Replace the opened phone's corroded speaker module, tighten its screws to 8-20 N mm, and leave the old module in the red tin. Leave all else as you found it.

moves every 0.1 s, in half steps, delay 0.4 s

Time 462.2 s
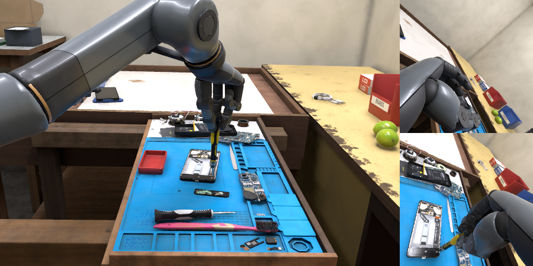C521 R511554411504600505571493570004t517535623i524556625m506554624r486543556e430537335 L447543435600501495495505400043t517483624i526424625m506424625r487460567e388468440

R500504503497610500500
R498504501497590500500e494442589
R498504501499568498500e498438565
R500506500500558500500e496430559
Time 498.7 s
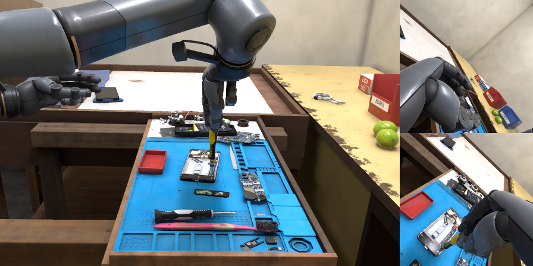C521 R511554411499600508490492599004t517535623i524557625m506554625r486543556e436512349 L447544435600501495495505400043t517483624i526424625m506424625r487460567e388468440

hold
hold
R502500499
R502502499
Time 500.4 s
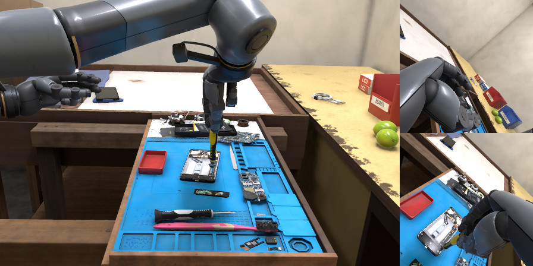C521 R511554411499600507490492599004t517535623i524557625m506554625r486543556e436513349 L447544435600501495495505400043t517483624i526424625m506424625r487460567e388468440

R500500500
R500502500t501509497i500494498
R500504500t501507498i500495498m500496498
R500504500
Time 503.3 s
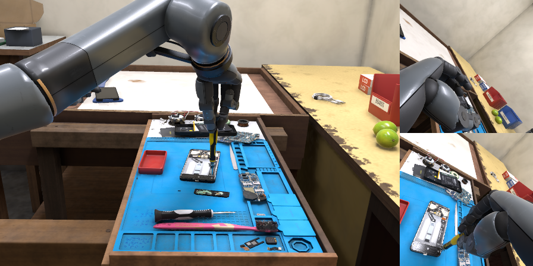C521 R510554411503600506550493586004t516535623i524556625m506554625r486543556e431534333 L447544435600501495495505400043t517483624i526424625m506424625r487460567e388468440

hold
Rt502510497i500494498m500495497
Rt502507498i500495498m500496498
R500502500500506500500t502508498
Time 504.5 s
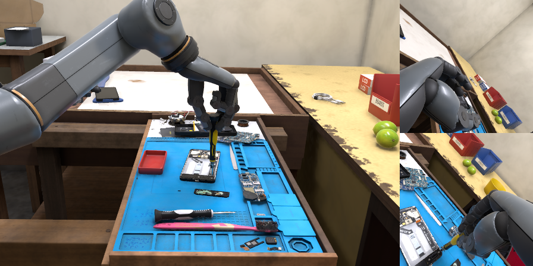C521 R510555412507600502597492522004t517535623i524557625m506554625r486543556e428539341 L447544435600501495495505400043t517483624i526424625m506424625r487460567e388468440

Rt502511496m500494497
Ri500493498
hold
hold
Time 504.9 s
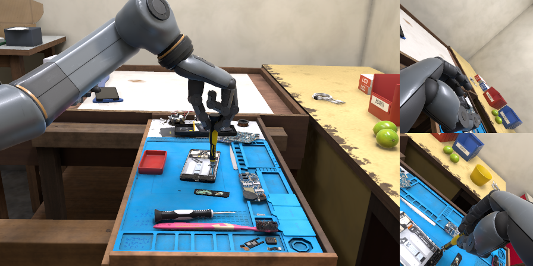C521 R510555412508600502599492510004t517535623i524557624m506554624r486543556e428539343 L447544435600501495495505400043t517483624i526424625m506424625r487460567e388468440

hold
R501502502500516500500
R501504502500558503500
R502502503501584502500
R500502503499558498500
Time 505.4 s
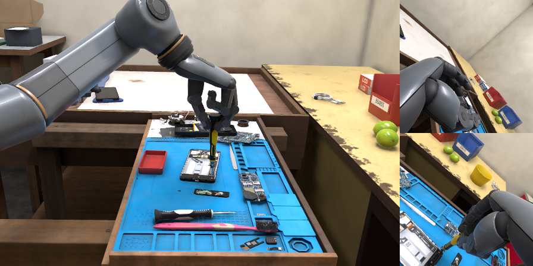C521 R510555412508600501599492510004t517535623i524556625m506554624r486543556e428539343 L447544435600501495495505400043t517483624i526424625m506424625r487460567e388468440

hold
R500502497
hold
hold
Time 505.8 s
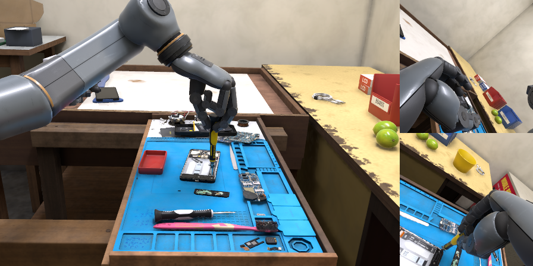C521 R511555412507600499595493470004t517535623i524556625m506554624r486543556e427534354 L447544435600501495495505400043t517483624i526424625m506424625r487460567e388468440

hold
R501504502501508502500
R503504500501534502500
R501504502500556500500
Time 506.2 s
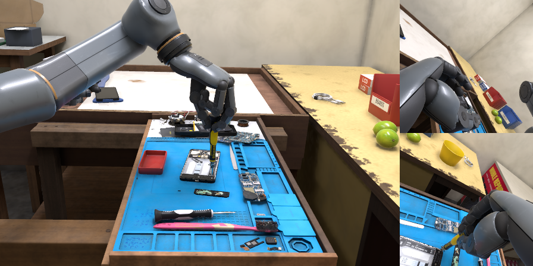C521 R511555412508600498594492467004t517535623i524556625m506554624r486543556e427534355 L447544435600501495495505400043t517483624i526424625m506424625r487460567e388468440

R501504504500564500500
R502504503500558500500
R500504500500534500500e492450547
hold
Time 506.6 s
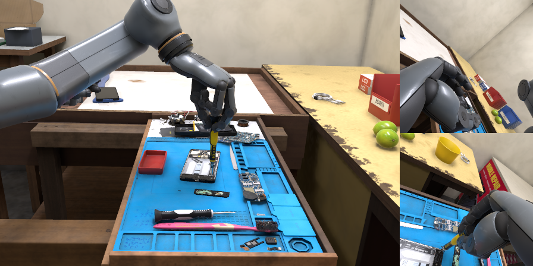C521 R511555412507600497588493452004t517535623i524556625m506554624r486543556e427529362 L447543435600501495495505400043t517483624i526424625m506424625r487460567e388468440

R502502496500502500500
hold
hold
R500496503
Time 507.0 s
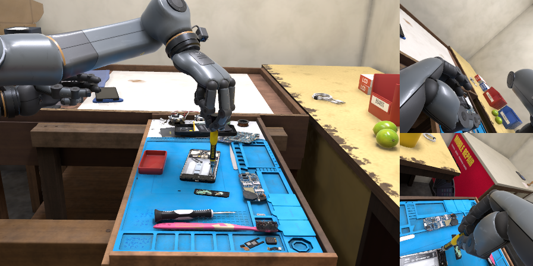C521 R511555413506600495568492427004t517535623i524556625m506554624r486543556e424519372 L447544435600501495495505400043t517483624i526424625m506424625r487460567e388468440

R500492500500494500500
R502492499500470500500
R500496497500444500500
R500498497500428500500e509576419
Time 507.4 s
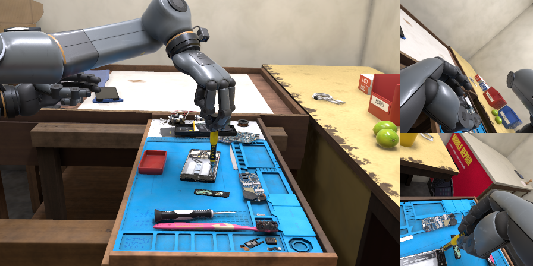C521 R511555412506600495567492426004t517535623i524556625m506554624r486543556e424519373 L447544435600501495495505400043t517483624i526424625m506424625r487460567e388468440

R500498497500416500500
R500498497500406500500
R499498498500402500500
R499498498500402500500t501511497m500495498
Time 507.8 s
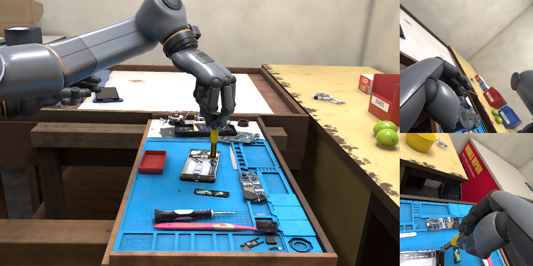C521 R511554412507600496585492448004t517535623i524556625m506554624r486543556e427531360 L447544435600501495495505400043t517483624i526424625m506424625r487460567e388468440

R500498500500402500500
R502498499503418500500
R501496502503456500500
R501498502
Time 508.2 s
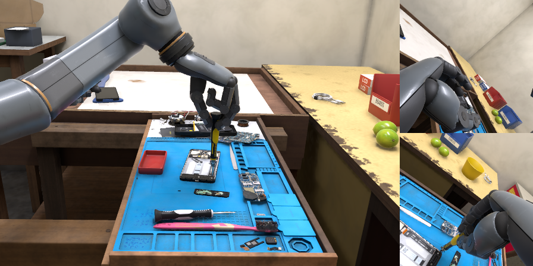C521 R511554412507600501599493515004t517535623i524556625m506554624r486543556e428539343 L447544435600501495495505400043t517483624i526424625m506424625r487460567e388468440

R500500503500498500500
hold
hold
R498502497
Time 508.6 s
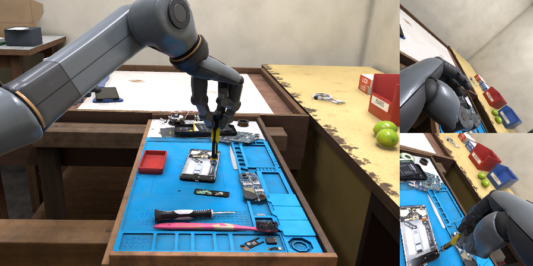C521 R511553412506600504581492558004t517535623i524556625m506554625r486543556e429539337 L447544435600501495495505400043t517483624i526424625m506424625r487460567e388468440

R493504495
R495504497
hold
hold
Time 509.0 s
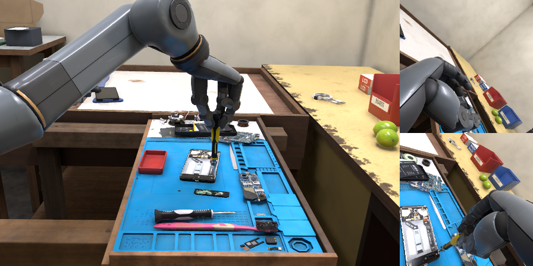C521 R511553412506600504581492558004t517535623i524556625m506554625r486543556e429539337 L447544435600501495495505400043t517483624i526424625m506424625r487460567e388468440

hold
R500502500
hold
R500504500
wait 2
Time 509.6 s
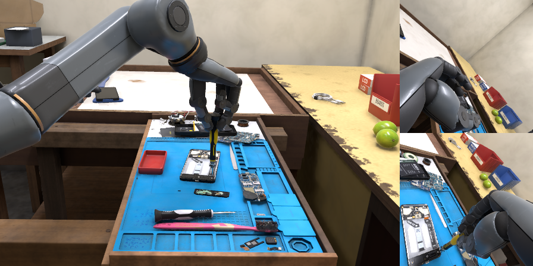C521 R511554412506600504581492558004t517535623i524556625m506554625r486543556e428540336 L447544435600501495495505400043t517483624i526424625m506424625r487460567e388468440

R498502501501524502500
R498502501501542502500
R498502501500532500500
hold
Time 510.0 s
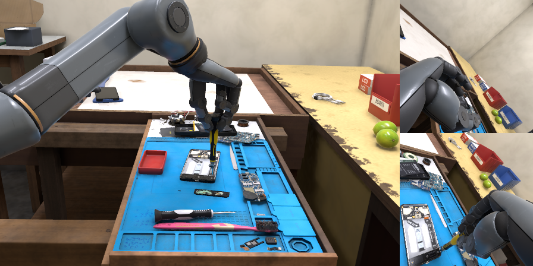C521 R511555412506600505581492558004t517535623i524556625m506554625r486543556e428540336 L447544435600501495495505400043t517483624i526424625m506424625r487460567e388468440

R500502500
hold
R500502500500506500500
R501502502500532500500
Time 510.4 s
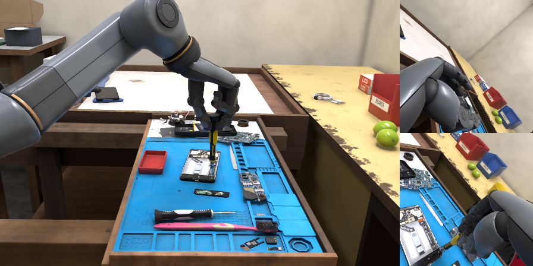C521 R510555412507600504591492540004t517535623i524556625m506554625r486543556e427541339 L447544435600501495495505400043t517483624i526424625m506424625r487460567e388468440

R500502503500554500500e499494531
R500502503500542500500
hold
hold
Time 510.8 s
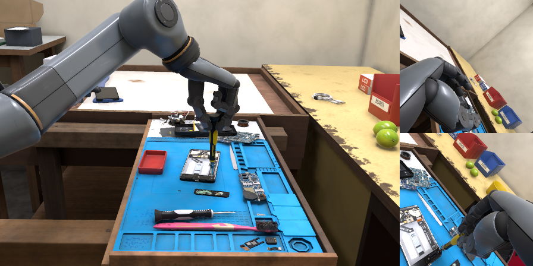C521 R510555412507600503595492531004t516535623i524556625m506554625r486543556e427541341 L447544435600501495495505400043t517483624i526424625m506424625r487460567e388468440

hold
R500498500
R500494500
R500492500
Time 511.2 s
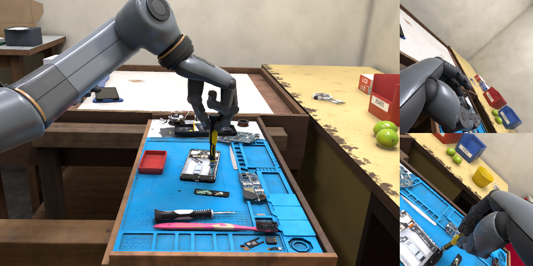C521 R510555412508600502599492513004t516535623i524556625m506554625r486543556e427540344 L447544435600501495495505400043t517483624i526424625m506424625r487460567e388468440

hold
R500498500
hold
R499498498500492500500
